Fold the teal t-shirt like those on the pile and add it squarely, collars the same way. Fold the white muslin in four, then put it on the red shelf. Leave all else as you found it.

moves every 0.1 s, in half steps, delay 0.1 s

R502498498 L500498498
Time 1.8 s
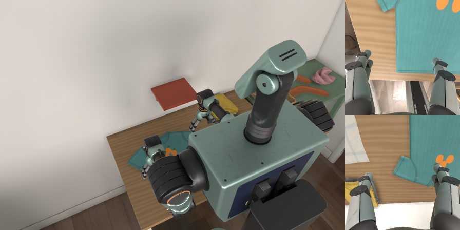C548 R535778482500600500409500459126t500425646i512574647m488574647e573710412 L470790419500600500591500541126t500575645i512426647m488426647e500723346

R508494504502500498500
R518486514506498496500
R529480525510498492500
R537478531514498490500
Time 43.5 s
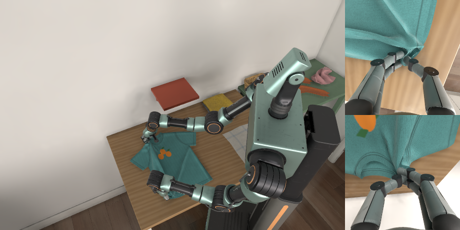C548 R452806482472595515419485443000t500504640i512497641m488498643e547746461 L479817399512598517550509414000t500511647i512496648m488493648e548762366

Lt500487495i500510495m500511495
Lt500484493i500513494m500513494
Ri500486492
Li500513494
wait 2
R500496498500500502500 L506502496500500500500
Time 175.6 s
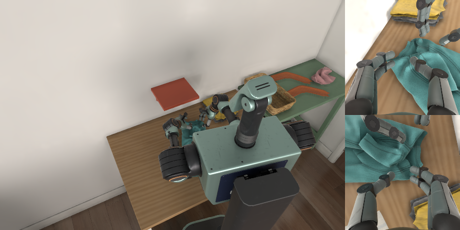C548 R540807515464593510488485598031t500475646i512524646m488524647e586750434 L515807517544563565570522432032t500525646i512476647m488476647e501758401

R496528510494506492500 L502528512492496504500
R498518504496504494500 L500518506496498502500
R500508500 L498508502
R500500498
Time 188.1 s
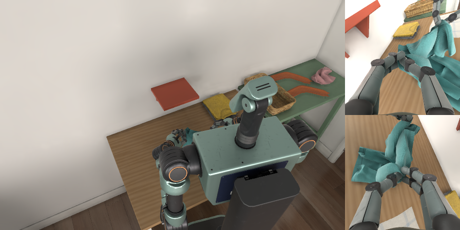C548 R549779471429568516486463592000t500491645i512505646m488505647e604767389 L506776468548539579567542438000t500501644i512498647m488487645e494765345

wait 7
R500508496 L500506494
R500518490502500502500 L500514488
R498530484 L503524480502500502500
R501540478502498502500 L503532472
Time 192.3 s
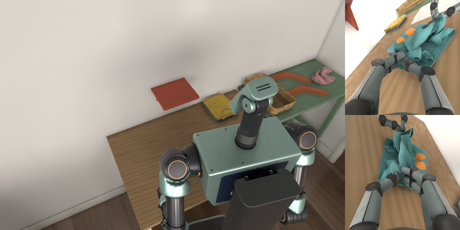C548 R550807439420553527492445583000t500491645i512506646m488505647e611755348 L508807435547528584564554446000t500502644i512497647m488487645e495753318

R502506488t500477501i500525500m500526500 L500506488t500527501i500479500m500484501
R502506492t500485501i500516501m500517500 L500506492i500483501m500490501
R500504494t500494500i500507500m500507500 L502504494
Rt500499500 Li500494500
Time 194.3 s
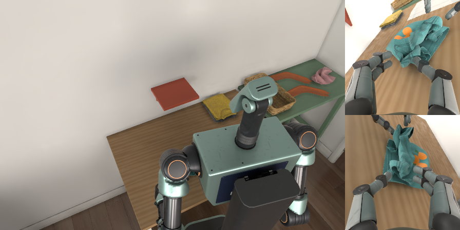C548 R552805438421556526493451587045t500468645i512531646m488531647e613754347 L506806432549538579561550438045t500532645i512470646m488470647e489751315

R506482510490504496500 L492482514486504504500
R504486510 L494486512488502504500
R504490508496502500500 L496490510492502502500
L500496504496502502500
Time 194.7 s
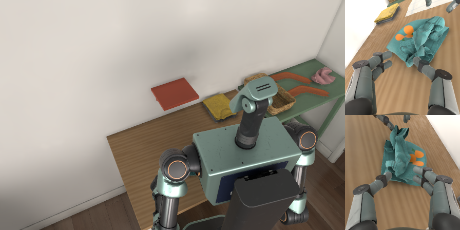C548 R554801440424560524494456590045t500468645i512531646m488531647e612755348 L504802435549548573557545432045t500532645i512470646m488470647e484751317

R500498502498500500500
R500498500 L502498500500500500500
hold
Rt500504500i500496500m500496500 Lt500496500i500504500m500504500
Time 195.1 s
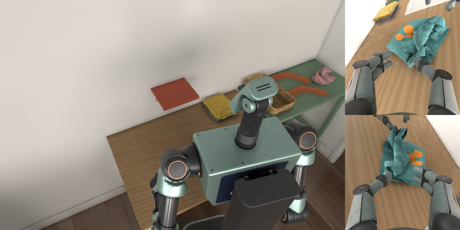C548 R554801440424560523494458590045t500468645i512531646m488531647e613756349 L504802435550550571556544430045t500532645i512470646m488470647e483752318

R500496502498500498500t500503500i500498500m500498500 L500496504496500500500t500498500i500502500m500502500
R502492506496502498500t500507498i500495499m500495499 L500490510492500502500t500493499i500505499m500506499
R502488514492502498500t500501500i500499500m500499500 L499486520486504504500t500499500i500501500m500501500
R501486520490502496500t500506499i500496499m500495499 L499484528482506504500t500494499i500504499m500505499
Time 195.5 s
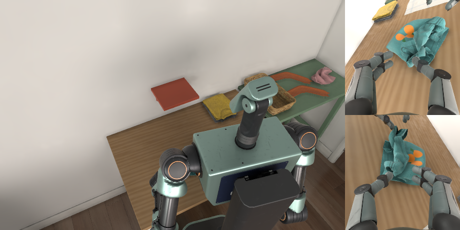C548 R554800441424561523495459591040t500472645i512528646m488528647e612756350 L503801436550552570556542429040t500529645i512472646m488472647e483752319

R499484530488504496500t500499501i500499501m500499501 L501484536480506505500t500501501i500499501m500500501
R497484534486506496500t500503500i500497500m500497500 L505484542478506507500i500500501
R495486538486506496500t500498501i500500501m500501501 L509484548478506507500
R493488542486504496500m500501500 L511484552478506507500m500499500
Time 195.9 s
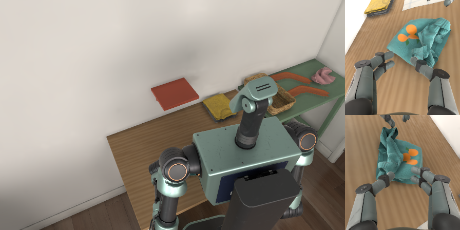C548 R554797446427565520496467594034t500474645i512526646m488526647e611760357 L504798443550563559551534421036t500527645i512473646m488474647e484759330

R491492544486504496500i500501500 L515488554478506507500
R489494546488504496500 L517490556478506507500
R487496542490504496500t500499500 L519490552480506505500
R489496536492504496500 L517492544484506506500
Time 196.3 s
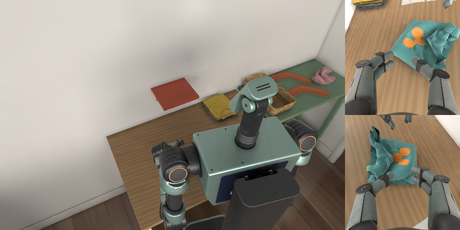C548 R552795456430570515498477597036t500473646i512526646m488526647e607764369 L506796455549574546546523414037t500528646i512473647m488474647e494766351

R491498526494502498500 L513494534488504504500
R494498516496502498500 L509496524492502504500
R498498508 L506498510
R500498500500500500500
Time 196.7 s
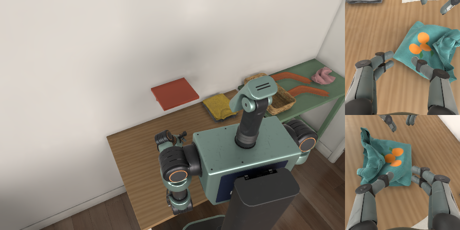C548 R550795462432572513500482598037t500472646i512526646m488526647e604766377 L509795463548580537543515411037t500528646i512473647m488473647e501767366

R500498498
hold
hold
hold
R500502500t500504500i500497500m500496500 L502502504498502500500
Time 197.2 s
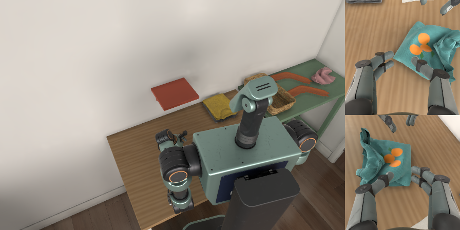C548 R549795463432572513500482598037t500472646i512526646m488526647e603766378 L509795463547580537543515411037t500528646i512473647m488473647e501767367

R500506502500498498500t500503500i500498500m500498500 L504504510498506500500
R498510504500496498500t500507498i500495499m500495499 L508510518496510502500
R498514506500494496500t500502500i500499500m500499500 L509516524494512502500
R498520506500494496500t500506498i500496499m500495499 L509520528494514504500
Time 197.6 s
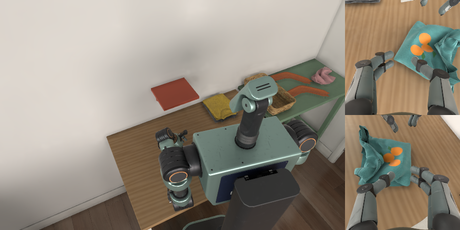C548 R549797463432572512498482598031t500476645i512524646m488524647e603766379 L510797465548581533540514409037t500528646i512473647m488473647e501767371

R496524504500494496500t500499501i500501501m500501501 L509524526494516504500
R496526504502494494500i500500501m500500501 L509528524492516504500
R498530504502492494500t500497501 L507532522492516504500
R500534504502492494500 L507534520492518504500
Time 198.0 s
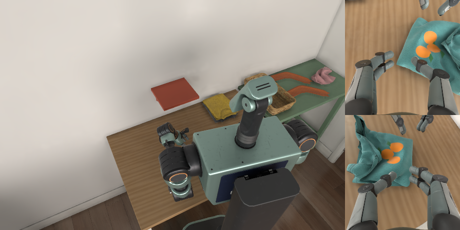C548 R548802465434575509493482598027t500478645i512523647m488522647e602766382 L512802471550584523529510405037t500528646i512473647m488473647e502765381

R500536504500492494500 L506536516492518504500
R498534502500494494500 L504534510494516504500
R498530500502494496500m500500499 L502530506494514504500
R500522498502496496500 L502522502496510504500
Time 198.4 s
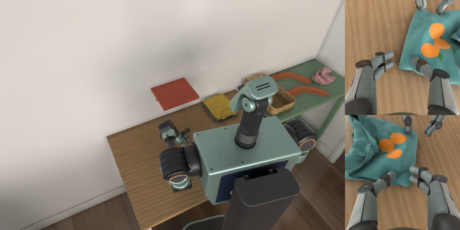C548 R548810466437578506487482597029t500476645i512523647m488523647e601766384 L513811475550586512516504401037t500528646i512473647m488473647e500763390

R502516498 L502516498498508502500
R500508498 L500508498
R500502498500498500500
hold
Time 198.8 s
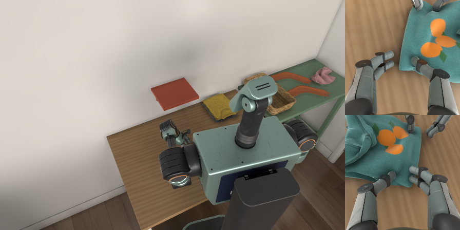C548 R548814466438579505485482597029t500477645i512523647m488523646e601766385 L514814475549587507510502401037t500528646i512473647m488473647e500762393

R500498498500500500500
hold
hold
hold
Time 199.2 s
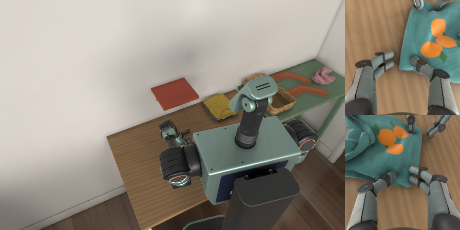C548 R548814466438579505484482597029t500477645i512523647m488523646e601766385 L514815475549587507510502401037t500528646i512473647m488473647e500762393

R500498496
L500500496
hold
L500498498
hold
Lt500500499
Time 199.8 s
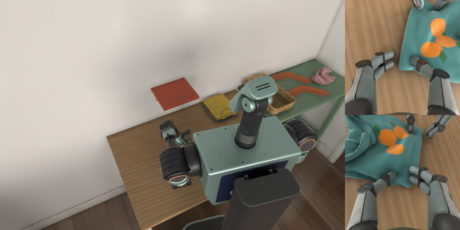C548 R548814465438579505484482597029t500477645i512523647m488523646e601766385 L513815475549587507510502401037t500528646i512473647m488473647e500762393

R500500498 L500500500
R500502498 L500504500
R500506498 L498508502
R500506500 L498508502
R500506500 L500508502
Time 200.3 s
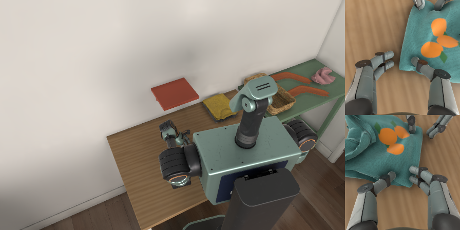C548 R548815465438579505484482597029t500477645i512523647m488523646e601766385 L513816475549587507510502401037t500528645i512473647m488473647e500762393

R498506500 L502508500t500500501
L504508498500500502500
R498502500m500500501 Lt500499501
R498504500 L502506498
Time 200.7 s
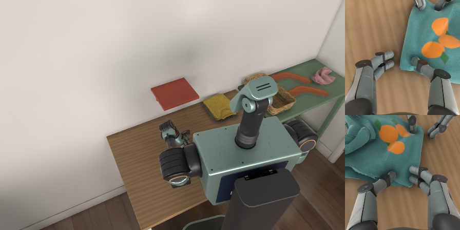C548 R548816465438578505484482597029t500477645i512523647m488523646e601766385 L513816476549587507510502401038t500528645i512473647m488474646e499761394

hold
hold
Rt500499501
hold
R498504500
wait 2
Rt500502501i500497500m500497500 Lt500497500i500503499m500502500
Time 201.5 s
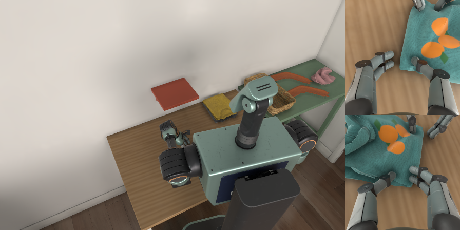C548 R547816465438578505484482597028t500477646i512523647m488522647e601766385 L513816476549587507510502401037t500527645i512473647m488474646e499761394

Rt500505500i500494500m500494500 Lt500495500i500506500m500505500
Rt500505500
Rt500506500i500494500m500494500 Lt500495500i500505500
Rt500505500i500494500m500493500 Lt500495500i500505500m500505500
Rt500505500i500494500m500493499 Li500505500m500505500
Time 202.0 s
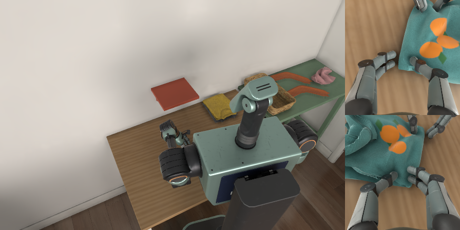C548 R547816466438578505484482597019t500481646i512517647m488519647e601766385 L513816476549587507510502401030t500524645i512479647m488476647e500761394

R498504496t500506500i500494500m500492499 Lt500495500i500505500m500505500
Rt500506500i500494500m500497499 Lt500495500i500505500m500505500
Rt500506500i500494500 Lt500495500i500505500m500505500
Rt500506499i500494499 Lt500495500i500505500m500505500
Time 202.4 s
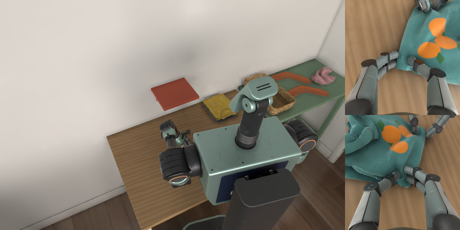C548 R547816466438578505484481597009t500487646i512511647m488516648e600766385 L513816476549587507510502401021t500520645i512484647m488479647e500761394

R500506498t500506499i500493499 Lt500495500i500505500m500506500
Rt500506499i500493499 Lt500495500i500506500
Ri500493499 Lt500495500i500506500m500506500
R498506496t500502499i500497498 Lt500494500i500506500m500506500
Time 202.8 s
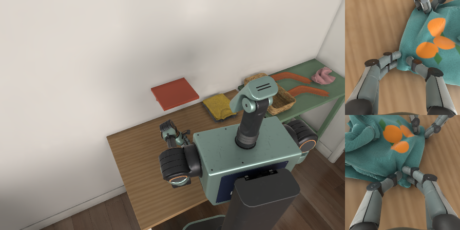C548 R547816466438578505484481597003t500491646i512507648m488516647e600766385 L513816476549587507510503401013t500516646i512489647m488482647e500761394

Rt500506497i500494497m500494498 Lt500494499i500506499m500507499
Rt500510496i500491496m500491498 Lt500499499i500507499m500507499
Rm500491497 Li500507499m500507499
Rt500509496
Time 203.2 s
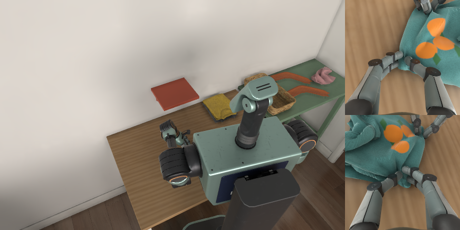C548 R547816466438578505484481597002t500492646i512507648m488516647e600766385 L513816476549587507510503401007t500513646i512494647m488486647e500761394

Lm500506500
Rm500493498 Lt500499500m500506500
Lm500507499
Lm500508499
Lm500508499
R498506494 Lm500508499
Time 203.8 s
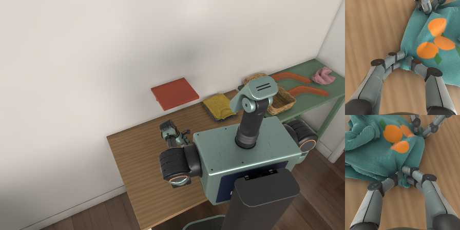C548 R547816466438578505484481597001t500493646i512507648m488514646e600766385 L513816476549587508510503401005t500516646i512497648m488490648e500761394

L500508494m500508499
Lt500497499m500504498
R500506496 Lt500494498i500506498m500506497
Lt500490496i500508496m500509495
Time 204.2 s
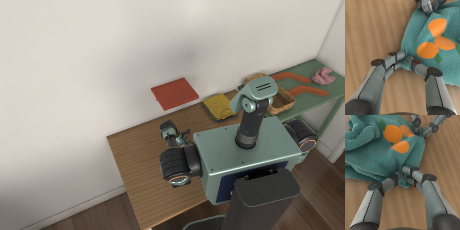C548 R547816466438578505484481597001t500493646i512507648m488514646e600766385 L513816477549587508510503401004t500516646i512497648m488492648e500761394

Li500508496m500509496
R498508496
hold
R500506494
L500506496
hold
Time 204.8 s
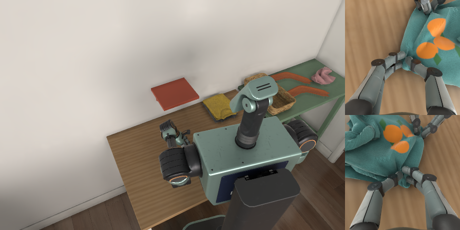C548 R547816466438578505484481597001t500493646i512507648m488514646e600766385 L513816476549587507510502401001t500514645i512498647m488495646e500761394

hold
Rt500511495i500488495m500491498 Lt500488496i500510496m500509497
Rt500514493i500486494m500489497 Lt500485494i500512494m500511495
R500506496
R502504496m500489496 L500504496m500511495
hold
R500506494
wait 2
R502496494500498500500 L498494496500498498500
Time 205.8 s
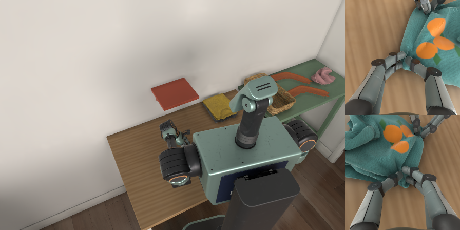C548 R547816466438578505484481597000t500493646i512507648m488513646e600766385 L513816476549587507510502401000t500514645i512498647m488496646e500761394

R502486494502496502500 L498484494498498496500
R500472494504492502500 L500472494498496494500
R500458496506490504500 L502460494498494492500
R502450496508490504500 L502452492498492492500t500490496i500508497m500506498
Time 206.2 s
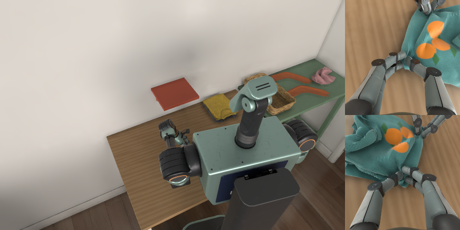C548 R547813465437578505481479596000t500493646i512507648m488512646e600766385 L513813476551586507512501401000t500513645i512500646m488498646e499762393

R502448498510490504500 L500446492498492490500t500494498i500505498m500503499
R502446498510490504500 L500444492498492490500
R502446500510490504500 L502446492498492490500
R502446502510490502500 L502446492498492490500t500493497
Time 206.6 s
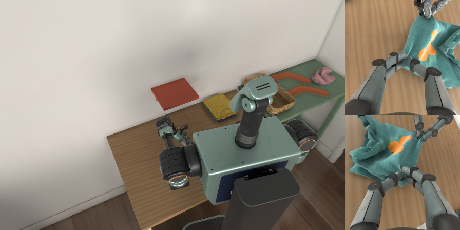C548 R547802465434575505475472593000t500493646i512507648m488511646e601766384 L514802474556582509518499402000t500513646i512500647m488497646e498762392

R502446502510490502500 L502446492498492490500
R502450502508492502500 L502450492498494490500
R504456502508494500500 L502456494498494492500
R502466502506494500500 L502466496498496494500
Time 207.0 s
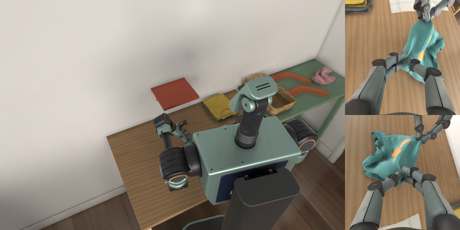C548 R548791466433574506470465589000t500493646i512507648m488511646e601766386 L514791473561578512523496403000t500513646i512500647m488497646e496763390

R502474502506496500500 L502474496498496496500
L502486496
R500494500 L502494498500500498500
hold
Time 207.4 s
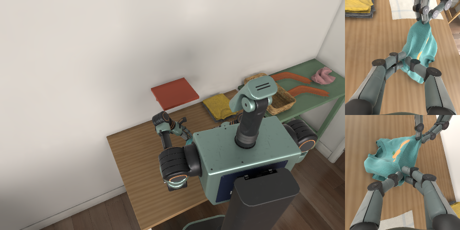C548 R548786467433574507467462586000t500493646i512507648m488511646e600766388 L514786472563576512526494404000t500513646i512500647m488497646e495763391

hold
hold
hold
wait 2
R502486502502498500500 L500486498502498500500
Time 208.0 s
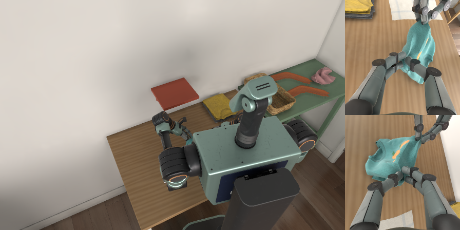C548 R548786467433574507467462586000t500493646i512507648m488511646e600766388 L515786473564576512526494404000t500513646i512500647m488497646e495763391

R504472506506496500500 L502472498502496498500
R508460508508494500500 L502462496500494494500
R510454510510492498500 L502454494498494492500
R510448516512494496500 L504448494498492490500
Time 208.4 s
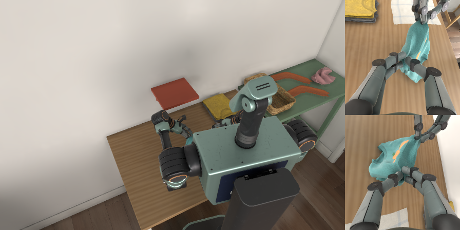C548 R549779468433574508464458583000t500493646i512507648m488511646e601767391 L515780472565574515529494405000t500513646i512500647m488497646e494763391

R509444520514494494500 L506444498498492488500
R513444524514494492500 L506444500498492488500
R513446528514494492500 L508446502498492488500
R515448534514494492500 L512448504498490488500
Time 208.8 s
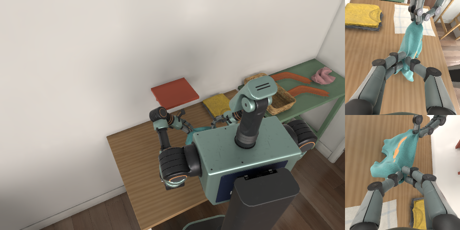C548 R551768474436576513458452577000t500493646i512507648m488511646e600766398 L516768472570569518534490407000t500513646i512500647m488497646e492762392

R515450536514494492500 L514450508498492490500
R515454538514494494500 L516454512496492490500
R515458540512492496500 L518458514496492490500
R517460546512492496500 L520460518498492490500
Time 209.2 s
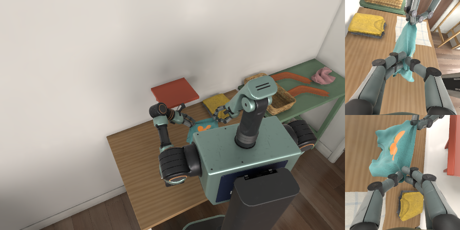C548 R554758482439577517452446570000t500493646i512506648m488511646e602764411 L519758475574564521539485409000t500513645i512500647m488497646e492761395

R517466546510492496500 L520466518498494492500
R517470546508494498500t500514493i500487494 L519470520498494492500
R515476542508496498500 L516476518498494492500
R511482532506496498500 L512482514500496494500
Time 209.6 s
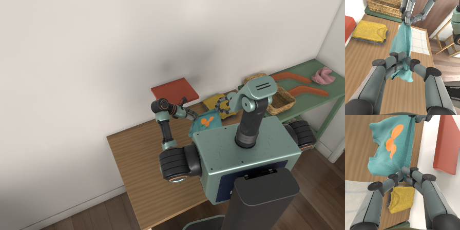C548 R558751493439577519448443563000t500494645i512506648m488510645e608760424 L523751480577560524543481412000t500513645i512500647m488497646e495759400

R507486522506496498500 L508486510500496496500
R506492510
L502496498
L500498496
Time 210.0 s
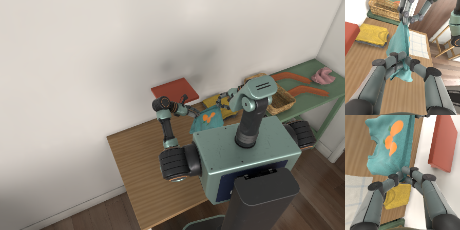C548 R559749497440577520446442560000t500494645i512506648m488510645e611758429 L525749482577558526544480413000t500513645i512500647m488497646e496758402

hold
hold
hold
hold
